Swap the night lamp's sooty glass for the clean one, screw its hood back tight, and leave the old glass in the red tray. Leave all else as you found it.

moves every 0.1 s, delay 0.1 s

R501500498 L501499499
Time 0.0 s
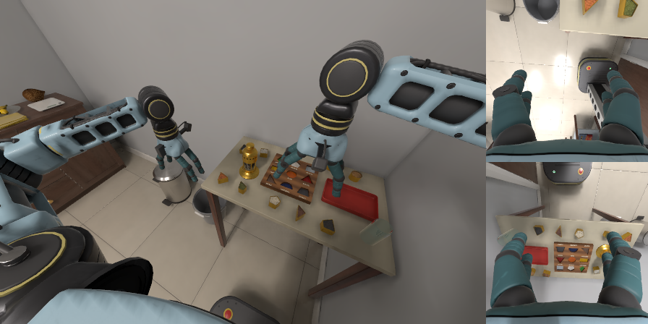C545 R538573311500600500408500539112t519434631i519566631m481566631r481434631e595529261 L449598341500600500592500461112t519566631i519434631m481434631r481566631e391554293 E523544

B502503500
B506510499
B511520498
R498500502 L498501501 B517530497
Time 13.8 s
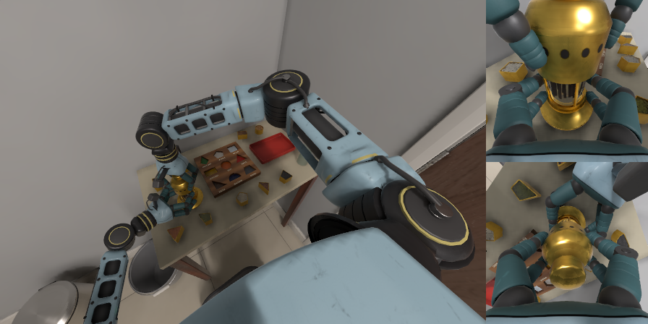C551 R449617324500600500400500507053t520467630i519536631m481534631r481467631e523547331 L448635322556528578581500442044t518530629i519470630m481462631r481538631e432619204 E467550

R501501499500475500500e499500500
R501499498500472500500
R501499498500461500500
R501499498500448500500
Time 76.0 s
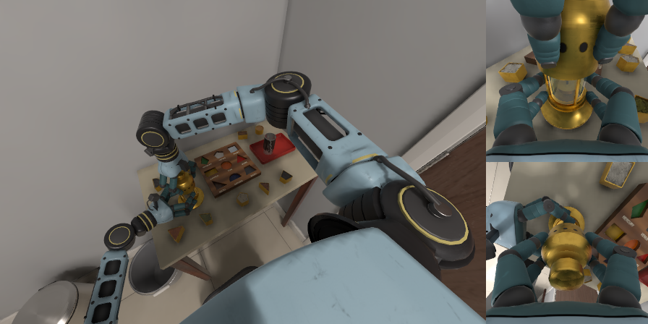C551 R449617324500600501557500582050t520467630i519533631m481535631r481464631e525547331 L448635322557528578581501441044t519531630i519470631m481462631r481538631e433619204 E467550

R503499499499544500500t500507499i500489498m500488498r500512498
R503499498499524500500t500499500i500501500m500501500r500499500
R502499498499510500500t500497500i500503500m500503500r500497500
R502499498500501500500t500496500i500505500m500505500r500496500
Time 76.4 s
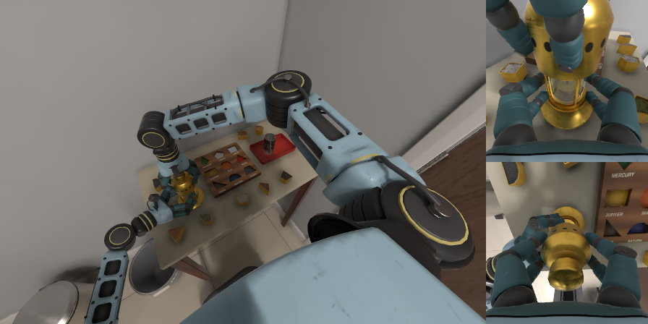C551 R450617324500600500588500547053t520464630i519533631m481535631r481462631e525547331 L448636322557527578581501441044t519530630i519470631m481462631r481538631e433619204 E467550

R502500498500480500500t499495500i500508500m500507500r500495500
R501500499500458500500t499496501i500508500m500505500r500497500e501501500
R501500499500442500500t498497501i500504500m500502500r500499500
R500499499500436500500t499500500
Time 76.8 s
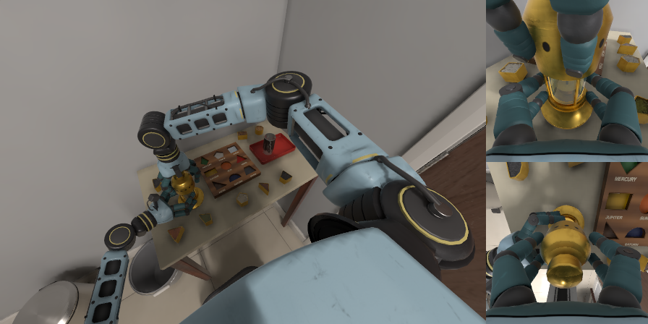C551 R450617323500600500578500562066t519459631i519541631m481541631r481458631e525547331 L448636322557528578581500441044t519530630i519470631m481462631r481538631e433619204 E467550

R500499499500435500500e500503500
R500499499500435500500t500501500
R500499499500435500500e500502500
R500500499500435500500
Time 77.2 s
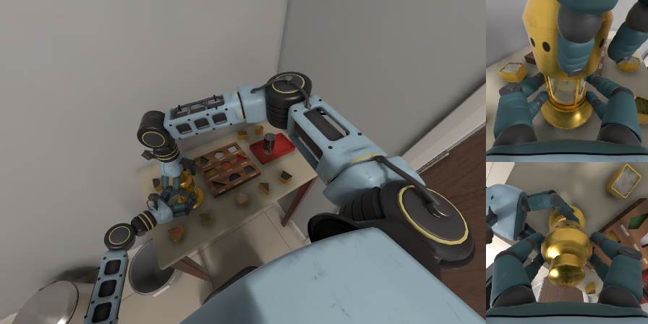C551 R450617324500600500512500599067t518458631i519542631m481542631r481458631e525548331 L448635322557528578581500441044t519530630i519470631m481462631r481538631e433619204 E467550

R500500499500435500500e500502500
R500500499500435500500
R500499499500435500500
R500499499500435500500e500502500
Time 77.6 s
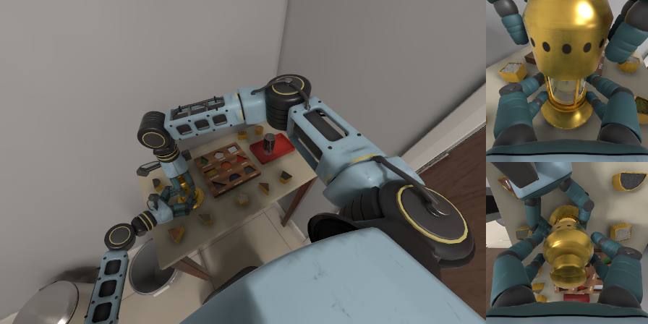C551 R450617324500600500438500578067t518458631i519542631m481542631r481458631e525549331 L448636322557528578581500441044t519530630i519470631m481462631r481538631e433619204 E467550

R501499499500435500500
R501499499500435500500
R500500499500435500500e498501499
R500500499500435500500 Le500503500
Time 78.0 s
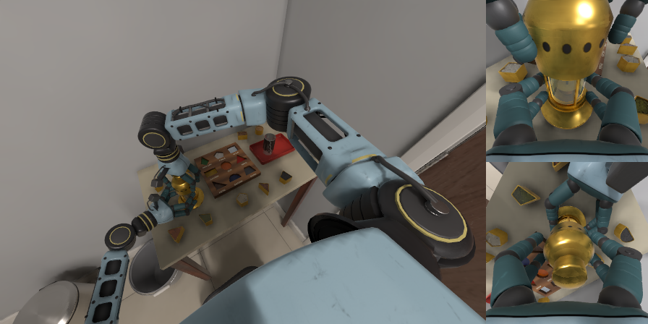C551 R450617324500600500401500511067t518459631i519542631m481542631r481458631e525550331 L448636322557528578581500441044t519530630i519470631m481462631r481538631e433619204 E467550

R500499499500435500500
R500499499500435500500
R500500499500436500500
R501500498500436500500
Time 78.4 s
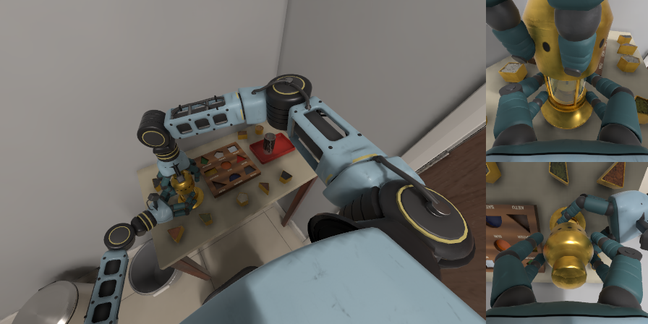C551 R450617324500600500423500437067t518459631i519542631m481542631r481458631e525549331 L448635322557528578581500441044t519530630i519470631m481462631r481538631e433619204 E467550

R500499499501435500500e500502500
R500499499501435500500
R500500499500435500500
R501500498500439500500t500506500i500494500m500494500r500506500e499500500 Le500501501
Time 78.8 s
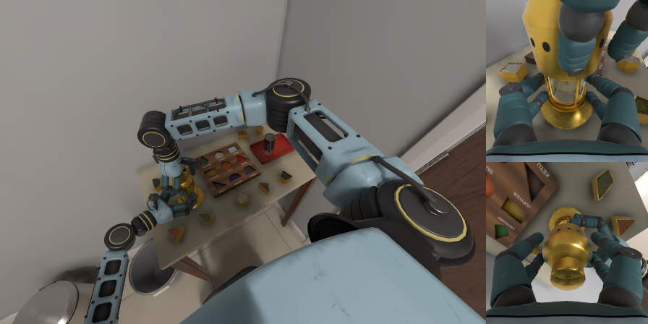C551 R450617324500600500490500400067t518459631i519542631m481542631r481458631e525551331 L448636322557528578581500441044t519530630i519470631m481462631r481538631e433619204 E467550

R501499499500456500500t500512500i500488500m500488500r500512500
R500499499500476500500t500507500i500493500m500493500r500508500
R500499499500491500500t500506499i500489499m500489499r500512499
Rt500516496i500475494m500472493r500528493
